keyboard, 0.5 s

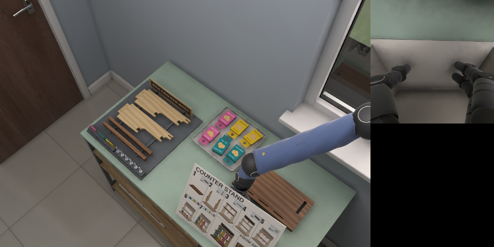R 127 1592 516, -19 94 -30, 77 -5 -64, 101, tips 0 -63 177, 15 61 178, -15 60 178. Base. Camera 1620, -4 85 53, 100 4 0

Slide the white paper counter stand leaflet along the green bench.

> a13 r9 s17 k10 q4 j9 x1 thumb 0 0 -1
